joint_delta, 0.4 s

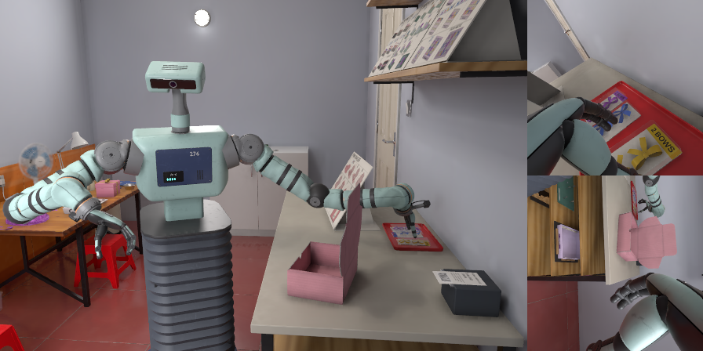R joints 27 63 -10 123 104 -75 -38, 464 -225 173, 54 2 -84, -3 100 0, 56, tips 13 5 105, 18 73 105, 4 74 105. L joints 26 48 45 52 11 -111 140, 284 801 52, 10 30 -95, 88 -46 -6, 69, tips 12 2 105, 18 -80 105, 3 -80 105. Torso joints 225. Base. Camera 1534 -150 573, -94 28 -20, 29 96 -2

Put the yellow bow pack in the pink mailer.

R500500500500500500500501t500500500i500500500m500500500 L499497500496498506505499t500500500i500501500m500501500 B500500500
